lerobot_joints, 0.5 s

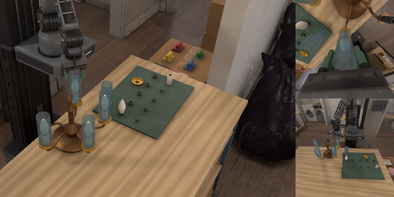R joints 35 7 128 0 45 0, 339 -192 239, 0 0 -100, -57 -82 0, 51. Torso joints 588. Base. Camera 1191 -1239 1259, -33 69 -64, 87 49 9
{"j1.pos": 34.6, "j2.pos": 6.8, "j3.pos": 127.9, "j4.pos": 0.1, "j5.pos": 45.1, "j6.pos": 0.4, "grip.pos": 54, "t1.pos": 587.6, "forward.pos": 0.0, "left.pos": 0.0, "turn_left.pos": 0.0}

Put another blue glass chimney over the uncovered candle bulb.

{"j1.pos": 34.6, "j2.pos": 8.2, "j3.pos": 128.8, "j4.pos": 0.1, "j5.pos": 42.8, "j6.pos": 0.3, "grip.pos": 49, "t1.pos": 587.7, "forward.pos": 0.0, "left.pos": 0.0, "turn_left.pos": 0.0}
